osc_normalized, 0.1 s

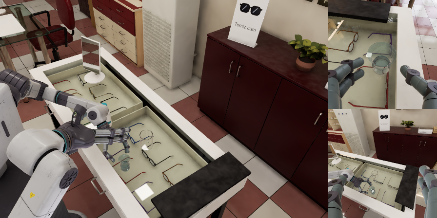R 518 -2 596, 30 84 -45, 94 -35 -3, 126, tips 0 -75 146, 12 74 147, -12 74 147. L 444 281 84, 58 -48 -66, -64 -77 0, 65, tips 0 41 146, 12 -41 146, -12 -41 146. Camera 747 -497 1130, -8 74 -67, 99 13 2

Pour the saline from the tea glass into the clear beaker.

[0.000, 0.000, 0.000, 0.000, 0.000, 0.000, -1.00, 0.000, 0.000, 0.000, 0.000, 0.000, 0.000, 0.000, 0.000, 0.000, 0.048, -0.035, -0.061, 0.000, 0.000, 0.000, 0.12, 0.000, -0.007, 0.000, 0.000, 0.007, 0.000, 0.000, 0.007, 0.000]
